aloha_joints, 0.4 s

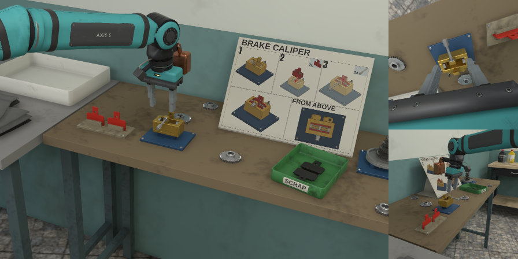R joints 44 0 99 3 74 -23, 515 -422 128, 12 -4 -99, 38 93 1, 54. Camera -722 -552 699, 89 2 -46, 5 -100 5
[0.769, -0.003, 1.733, 0.058, 1.297, -0.394, 0.49]

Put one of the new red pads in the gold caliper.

[0.571, -0.039, 1.786, 0.014, 1.362, -0.235, 0.49]
